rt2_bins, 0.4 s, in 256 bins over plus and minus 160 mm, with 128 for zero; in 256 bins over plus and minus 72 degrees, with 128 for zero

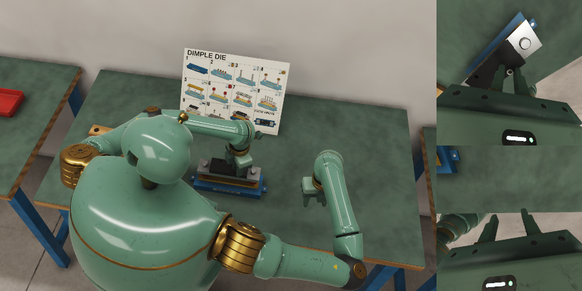R 405 -342 171, 0 0 -100, 51 -86 0, 49. L 423 -56 132, 0 0 -100, -60 -80 0, 20. Base. Camera -340 -391 1352, 54 29 -79, 48 -88 0

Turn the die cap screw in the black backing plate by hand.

0 128 128 128 128 128 128 141 128 128 128 128 128 208 208 128 128 128
